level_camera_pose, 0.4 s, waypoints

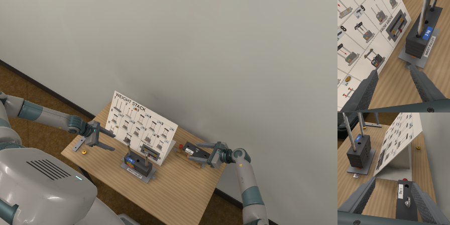R 240 1100 506, -67 64 38, 50 1 86, 81. L -210 1183 580, 62 79 5, 8 0 -100, 72. Base. Camera 2047, 8 83 56, 100 -9 0
R560775377433564538550501586081 L447796395562579505508500400072 B500500500

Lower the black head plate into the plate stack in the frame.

R574783382434564539550500586081
